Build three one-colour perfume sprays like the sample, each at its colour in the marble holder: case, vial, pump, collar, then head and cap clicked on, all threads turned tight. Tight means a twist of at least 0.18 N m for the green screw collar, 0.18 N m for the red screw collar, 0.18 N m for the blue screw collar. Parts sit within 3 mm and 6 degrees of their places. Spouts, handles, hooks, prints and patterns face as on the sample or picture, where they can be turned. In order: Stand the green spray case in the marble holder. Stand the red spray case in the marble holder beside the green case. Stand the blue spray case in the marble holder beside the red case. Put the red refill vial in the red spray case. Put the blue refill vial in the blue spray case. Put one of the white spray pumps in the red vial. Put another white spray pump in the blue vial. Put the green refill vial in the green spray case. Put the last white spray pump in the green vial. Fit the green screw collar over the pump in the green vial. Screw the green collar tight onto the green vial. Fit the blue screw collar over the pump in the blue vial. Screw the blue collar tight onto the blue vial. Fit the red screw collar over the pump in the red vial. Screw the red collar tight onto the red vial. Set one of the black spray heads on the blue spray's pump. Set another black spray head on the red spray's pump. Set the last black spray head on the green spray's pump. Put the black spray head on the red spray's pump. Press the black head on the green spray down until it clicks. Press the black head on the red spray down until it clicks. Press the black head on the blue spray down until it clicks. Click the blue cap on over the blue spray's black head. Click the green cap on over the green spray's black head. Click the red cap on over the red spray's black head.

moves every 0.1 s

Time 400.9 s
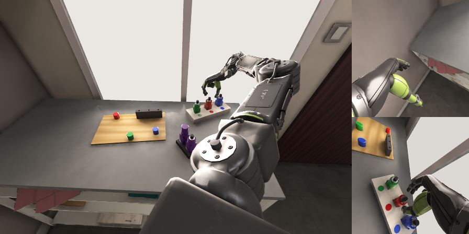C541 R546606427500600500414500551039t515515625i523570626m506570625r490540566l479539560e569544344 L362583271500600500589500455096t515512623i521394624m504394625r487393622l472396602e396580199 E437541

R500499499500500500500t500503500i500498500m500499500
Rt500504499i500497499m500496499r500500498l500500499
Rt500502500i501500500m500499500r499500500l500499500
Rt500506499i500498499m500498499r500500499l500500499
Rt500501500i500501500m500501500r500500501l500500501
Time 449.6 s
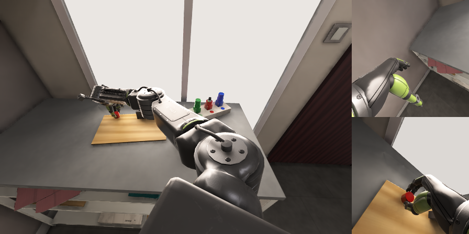C541 R412629411500600500498500600025t515526624i524567625m506567625r490540559l479540553e480568349 L363583271500600500589500455096t515512623i521394624m504394625r487393622l472396602e397580199 E437541

R513467500t501517496l500501498e517483514
R525462501500501500500t501517495i498491497e531479519
R541469503500502500500t501519495m500491497r499501499l500501499e543484521
R554480504500503500500t501520494i499490497m500490496l500501499e554490519
R560487505500503499500r499501499e557493514
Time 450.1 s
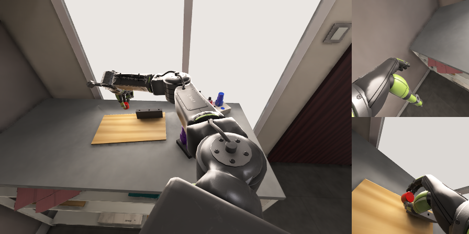C541 R431614414500600501501499600024t515527624i524566625m505566625r490541557l478542551e501559360 L363582271500600500589500455096t515512623i521394624m504394625r487393622l472396602e397580199 E437541

R561490505500502499500r500502499e556495509
R560490505500502500500e554493505
R559490505500503500500
R560490505500503500500
R560490506500502500500
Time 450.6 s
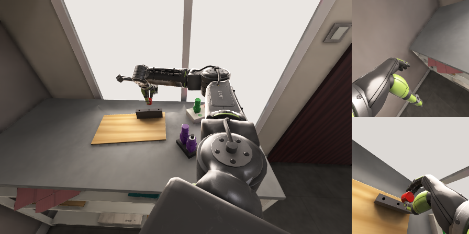C541 R464609418499600502506498600024t515527624i524566625m505566625r490543556l478542551e531556361 L362582271500600500589500455096t515512623i521394624m504394625r487393622l472396602e397580199 E437541

R559490506500502499500
R559490505500503500500
R559490505500503500500
R558490505500503500500
R558490506500503500500
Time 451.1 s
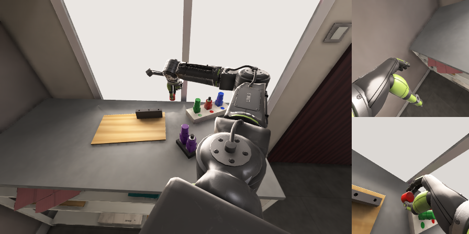C541 R497605422500600502511498599024t515527624i524566625m505566625r490543556l478542551e556553353 L362582271500600500589500455096t515512623i521394624m504394625r487393622l472396602e396580199 E437541

R559490506500502499500
R559490506500502499500
R559490505500503500500e529498478
R559490505501503500500e526501478
R558490506501503500500e523500478
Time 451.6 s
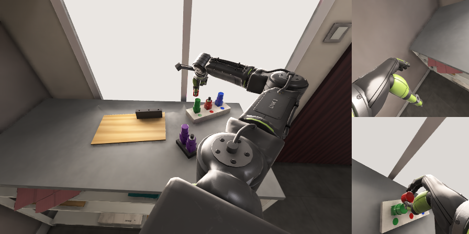C541 R529600425500600503516497599024t515527624i524566625m505566625r490543556l478542551e573551341 L362582271500600500589500455096t515512623i521394624m504394625r487393622l472396602e396580199 E437541

R554493505e518500482
R546497504500502500500
R529505502
R514511501
R504507500
